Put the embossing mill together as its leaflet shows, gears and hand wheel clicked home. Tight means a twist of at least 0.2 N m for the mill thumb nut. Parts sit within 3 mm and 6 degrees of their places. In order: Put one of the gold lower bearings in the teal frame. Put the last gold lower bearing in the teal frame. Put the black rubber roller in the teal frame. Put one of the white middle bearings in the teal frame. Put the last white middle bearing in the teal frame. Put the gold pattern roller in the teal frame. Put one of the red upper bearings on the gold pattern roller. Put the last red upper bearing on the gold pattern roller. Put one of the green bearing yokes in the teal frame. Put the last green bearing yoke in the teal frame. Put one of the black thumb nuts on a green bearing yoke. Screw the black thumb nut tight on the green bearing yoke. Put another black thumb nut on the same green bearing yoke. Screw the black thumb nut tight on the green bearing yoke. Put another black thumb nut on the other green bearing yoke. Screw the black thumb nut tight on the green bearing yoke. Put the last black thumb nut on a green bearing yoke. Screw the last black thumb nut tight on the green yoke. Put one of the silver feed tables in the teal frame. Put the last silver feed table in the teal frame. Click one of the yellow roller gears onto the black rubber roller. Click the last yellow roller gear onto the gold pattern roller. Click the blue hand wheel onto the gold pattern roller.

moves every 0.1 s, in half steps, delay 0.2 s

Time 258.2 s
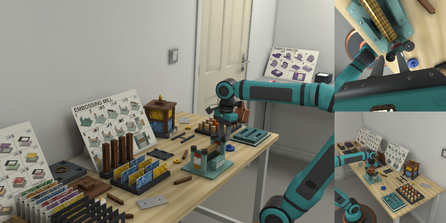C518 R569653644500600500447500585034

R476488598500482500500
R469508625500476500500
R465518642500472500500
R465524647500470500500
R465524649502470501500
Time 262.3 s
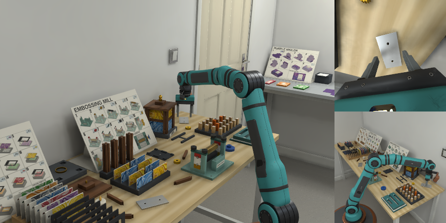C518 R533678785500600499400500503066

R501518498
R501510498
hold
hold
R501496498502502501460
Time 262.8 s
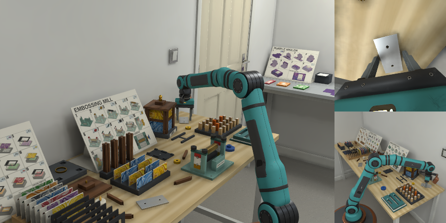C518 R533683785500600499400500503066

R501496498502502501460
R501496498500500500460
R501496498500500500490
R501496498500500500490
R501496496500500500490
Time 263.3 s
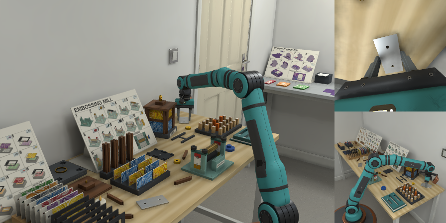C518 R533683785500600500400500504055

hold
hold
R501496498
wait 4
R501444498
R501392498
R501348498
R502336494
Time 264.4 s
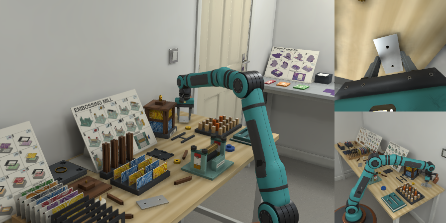C518 R533677785500600500400500504055

R502336488
R503340473501502498500
R503358442499508497500
R503384406499512497500
R505424370497514497500
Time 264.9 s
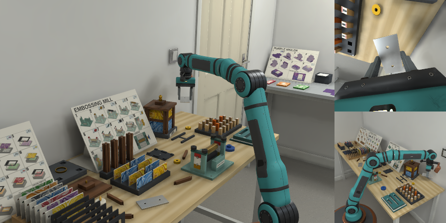C518 R533644782500600500400500505055

R506462350498516495500
R508492339496518494500
R507506335496520494500
R507510335496520494500
R507510335496520494500
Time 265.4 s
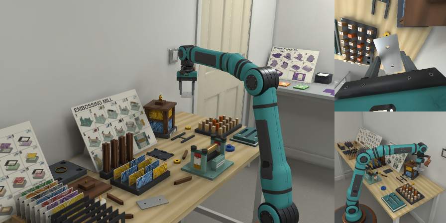C518 R534636752503600498402504517055

R507512335496520494500
R508512333496520494500
R508512333498518495500
R508512333498518495500
R507512335498518495500
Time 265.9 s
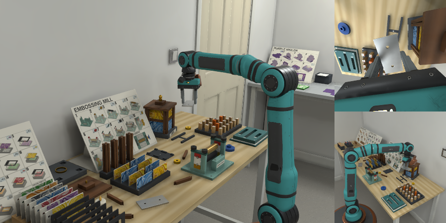C518 R536639715507600495406508532055

R507512335496520492500
R507512335496520492500
R507512335496520492500
R507512335498520495500
R507514335498518495500
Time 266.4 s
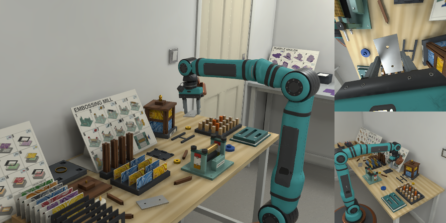C518 R537642681511599493412513545055

R507516335496518494500
R508524338496518494500
R506548350496518494500
R506572369498516495500
R505586406
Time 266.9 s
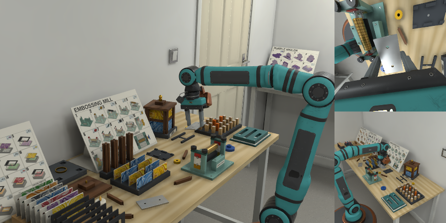C518 R538647652514599490418517555055

R503584444499506497500
R506566472498504499500
R507548486
R510528491
R506516494
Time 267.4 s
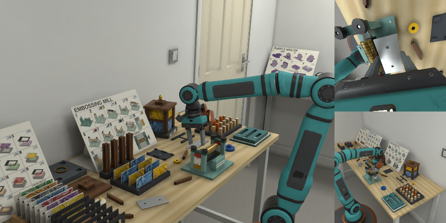C518 R539663639515598488422519559055

R506508496
hold
R503502499
hold
hold
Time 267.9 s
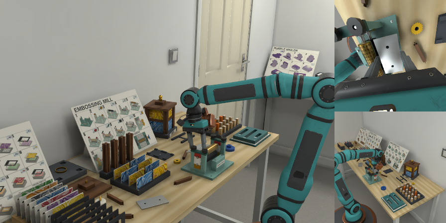C518 R540665638515598489422519559055

hold
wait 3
R504498501
hold
hold
hold
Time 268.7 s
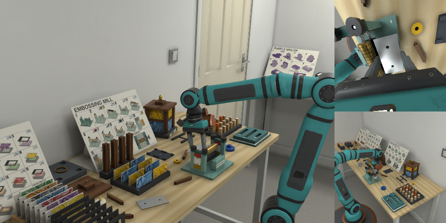C518 R540665638515598489422519559055

hold
R503500499
R503502497
R505504498
R505506498
R505508498
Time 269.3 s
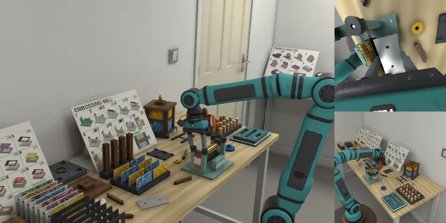C518 R540666638515598489422519559055

R503508497
R503506497
hold
R503500499
hold
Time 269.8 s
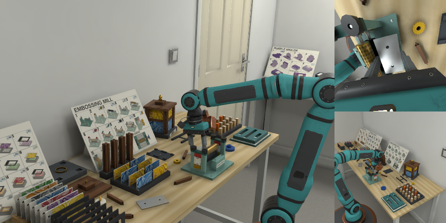C518 R541668638515598489422519559055

hold
R503500499503500503500
R503500499507500509500
R503500499509500512500
R503500499507500509510
R502500501504500506504
R500498500
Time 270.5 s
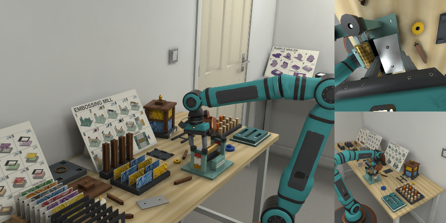C518 R540668638510599492421513560057

hold
hold
R503498499
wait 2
R502492501
R499484502
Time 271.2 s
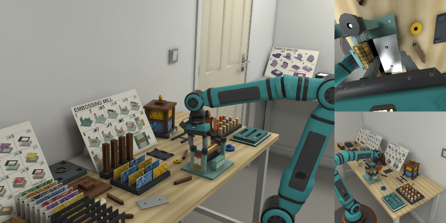C518 R540668638509599493421511560058

R497474503
R492462506
R491446507
R490428505500498500500
R489400494500490500500
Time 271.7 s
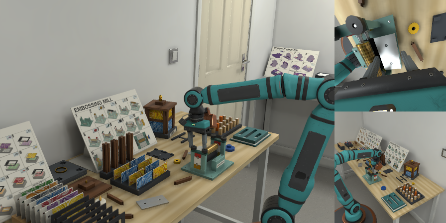C518 R539662639509599493421511560059

R486382478499480502500
R474396453497456503500
R461430429495436507507
R451474411495420507500
R447504403495414509500
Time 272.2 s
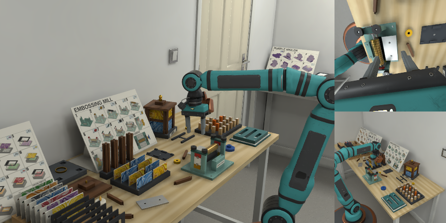C518 R534642632508600494408510537066

R446522400495412509500
R446528400495410509500
R446530400495410507500
R446530400495410507500
R446532400495412507500
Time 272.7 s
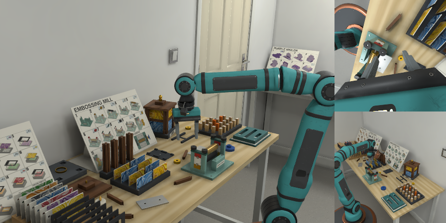C518 R522646612506600497403505475066

R446532400495412507500
R446530400495412507500
R446530400495410507500
R446530400497410508500
R446532400498410506500
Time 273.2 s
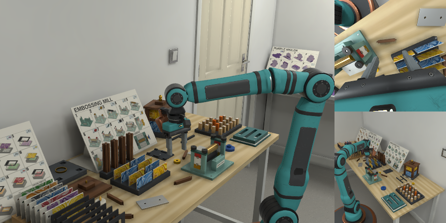C518 R512652594504600498432501427066

R446530400498410506500
R448532401499410504500
R448532401498410506500
R447534403499412504500
R447550403499414504500
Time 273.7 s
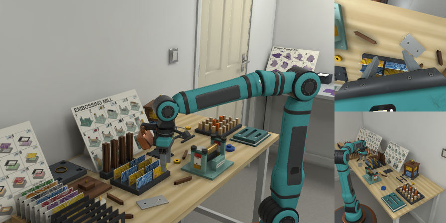C518 R500659573502600499490500401066

R451566411499418504500
R463576430499436504500
R477576456499458502500
R489560477499478502500
R497542490
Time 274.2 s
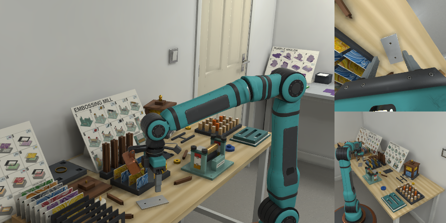C518 R491671557501600500541500409066

R501522496
R502510501
hold
hold
hold
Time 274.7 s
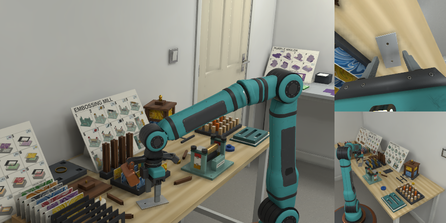C518 R490677556500600500544500410066

R502498501
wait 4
R501512503
R501524503
R502530501
R502526501
R502516501
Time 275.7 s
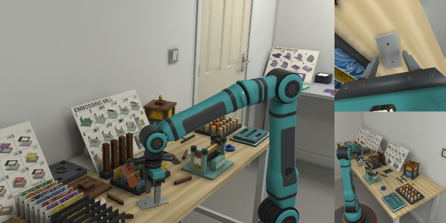C518 R490680556500600500544500410066

R502508501
hold
hold
R502498501500500500460
R502498501500500500460
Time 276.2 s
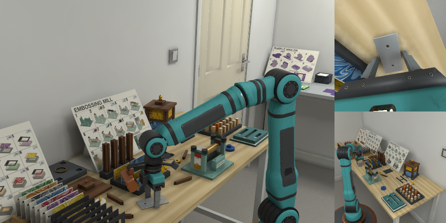C518 R490683556500600500544500410066

R502498501500500500460
R502498501500500500490
R502498501500500500490
R502498501500500500490
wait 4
R509450505
R518406515499498502500
R537374532501494503500
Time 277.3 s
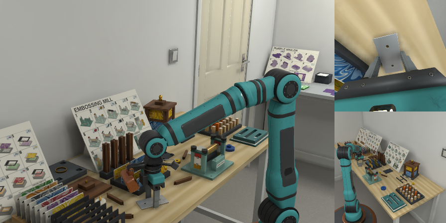C518 R490682556500600500544500410055

R559378550503490503500
R578400568505486504500
R592422583504484506500
R601440593506482506500
R608450597506480506500
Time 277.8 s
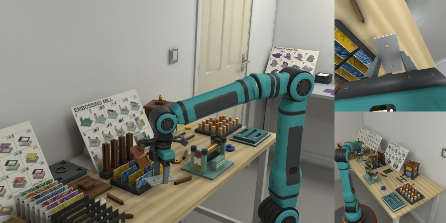C518 R504659568497600502552503414055

R610456596507480505500
R610458598507480505500
R610458598507480505500
R610458598507480505500
R610458598509480505500
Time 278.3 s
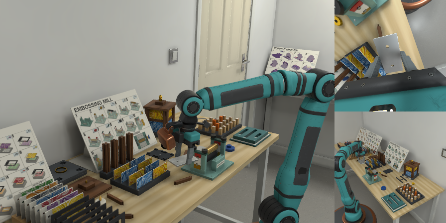C518 R526650588492600505563509423055

R610458598509480505500
R610458598509480505500
R610462596509482503500
R608484595509482503500
R603510592509482503500
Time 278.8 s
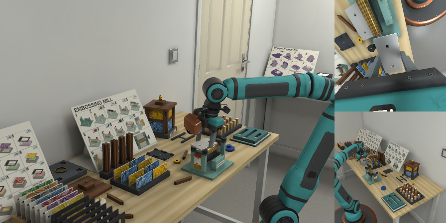C518 R546643607488599508572514432055

R586556575508484503500
R562592554506490502500
R536606532504494499500
R516596516
R503570510502498501500
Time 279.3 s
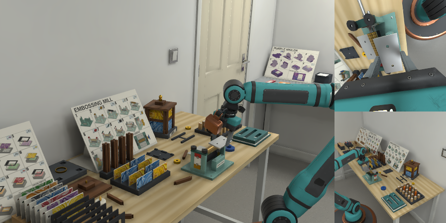C518 R562654621485598511578519440055

R495548507
R492530504
R492518504
R495510502
hold
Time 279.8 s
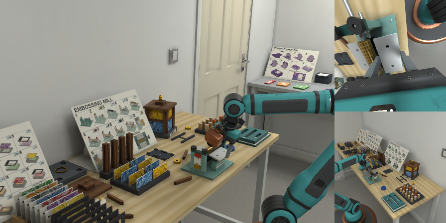C518 R562665622484598511579519441055

hold
R500500500
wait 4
R498500499
hold
hold
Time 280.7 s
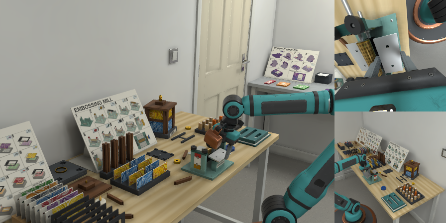C518 R562665623484598511579519441055

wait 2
R498500499
hold
R496504501
R496506501
R497510501
R497510501
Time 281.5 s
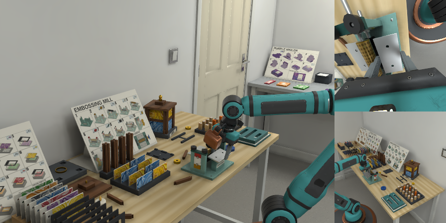C518 R561666623484598511579519441055

hold
hold
hold
R500500500498500495500
R500500500493500491500
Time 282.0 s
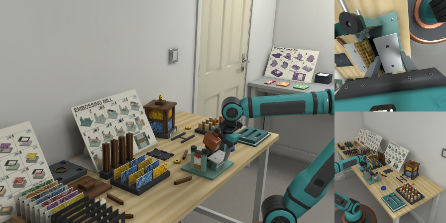C518 R561668623485598512579519441055

R500500500491500488500
R500500500493500491510
R500500500496500494504
R498500499
R497500501
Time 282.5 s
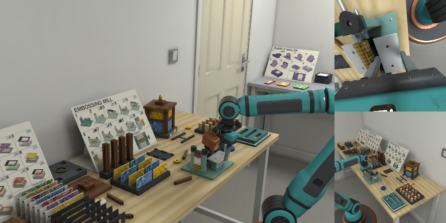C518 R561668622490599507579512440063

hold
hold
R500494500
R503486499
R506474496
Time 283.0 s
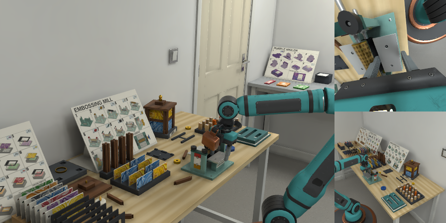C518 R561668623491599506579511440059

R509462493
R512446491
R504432495501504498500
R471426511500520487500
R433428527499538474500
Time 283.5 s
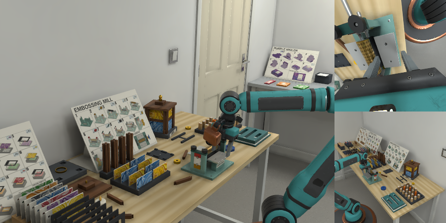C518 R563658621491599507579511439059

R400446543499554466500
R385466551501562460483
R378482552506566458500
R375488554511566457500
R375500554515566457500
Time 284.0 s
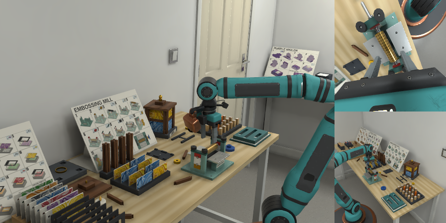C518 R545649629515599506554497416042

R377520554520564456500
R392556547520556462500
R420598535517542470500
R452616521511526481500
R479614512
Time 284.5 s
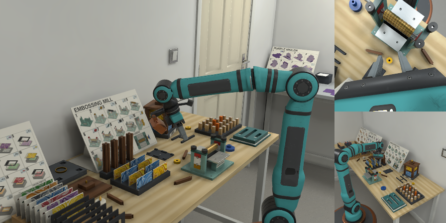C518 R520659640546589504511498401042

R492588506
R499558502
R500532500
R502516501
hold
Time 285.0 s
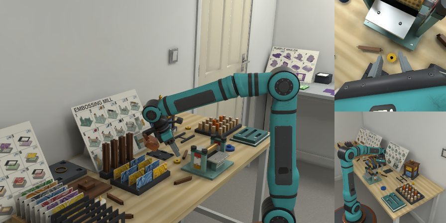C518 R518674641549587504508500400042

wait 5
R503496499
R504496499
hold
hold
hold
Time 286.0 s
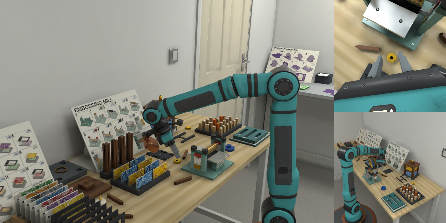C518 R518674641548587504508500400042

R503518499
R503538499
R503544499
R502536501
R502520501
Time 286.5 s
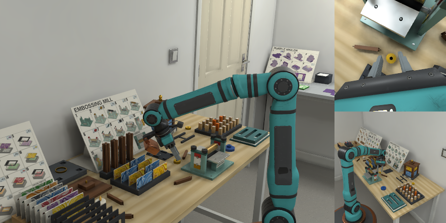C518 R518679641549587504508500400042

R502510501
hold
hold
hold
R503498499500500500460
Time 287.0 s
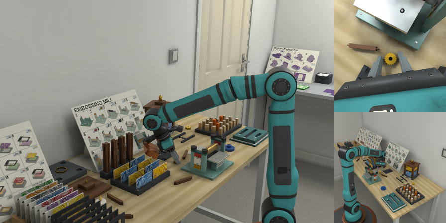C518 R518682641548587504508500400042

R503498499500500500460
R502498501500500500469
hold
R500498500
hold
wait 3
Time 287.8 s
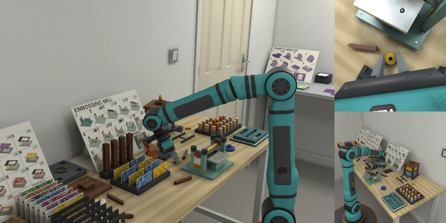C518 R518682641549587504508500400030

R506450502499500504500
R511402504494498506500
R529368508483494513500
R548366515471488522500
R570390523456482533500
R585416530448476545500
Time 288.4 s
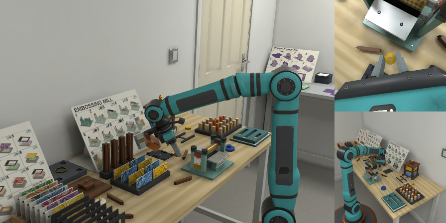C518 R520667642544590500510495401031

R592438533445474553500
R591450532448474558500
R587458531454476558500
R583460529460476558500
R579462528466478556500
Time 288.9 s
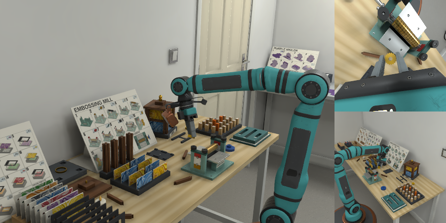C518 R537652648515594470533467412030

R577462527467478556500
R575462527469480557500
R575460527473482558500
R575460528477484560500
R577462529479486560500
